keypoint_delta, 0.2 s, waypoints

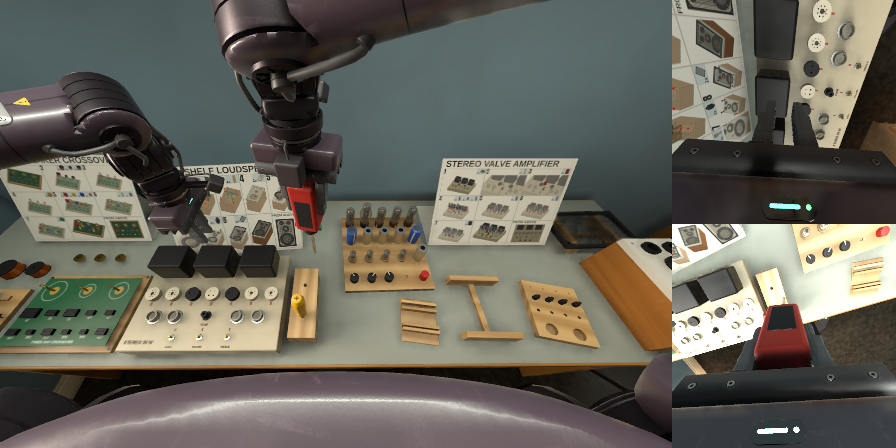R -48 277 257, 1 100 -1, 98 -1 -21, 42. L -301 417 296, 0 100 0, 0 0 -100, 18. Base. Head 0 52. Camera 1507, 0 79 61, 100 0 0

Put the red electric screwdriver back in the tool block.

R470529496506499490489500510 L501500500498499500498499500 B500500500 E499500
